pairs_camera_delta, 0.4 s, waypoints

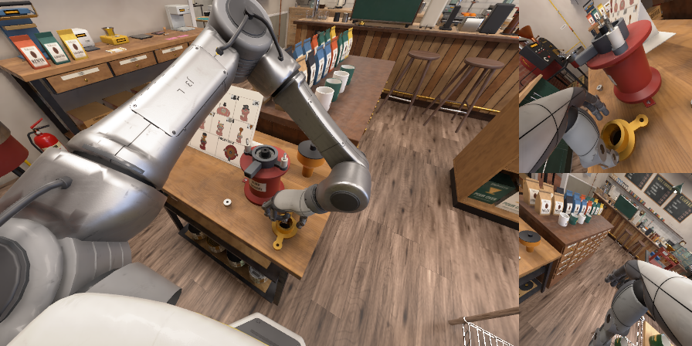R 499 17 126, 0 70 71, 42 -65 64, 104, tips 9 -10 133, 25 112 135, 7 113 135, -11 113 131. L 77 131 549, 0 70 71, 92 29 -28, 66, tips 12 -10 134, 26 -92 135, 7 -92 135, -11 -44 71. Base. Head 25 45. Camera 546, 0 -70 -71

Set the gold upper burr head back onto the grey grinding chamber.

R: position x=+0 y=+0 z=+0 | L: position x=+1 y=+17 z=+16 rotation rx=-0.1 ry=+0.7 rz=+0.1 thumb thumb_x=+0 thumb_y=+0 thumb_z=+0 index index_x=+0 index_y=+0 index_z=+0 middle middle_x=+0 middle_y=+0 middle_z=+0 ring ring_x=+0 ring_y=+0 ring_z=-1 | base forward=+0 left=+0 turn_left=+0.0
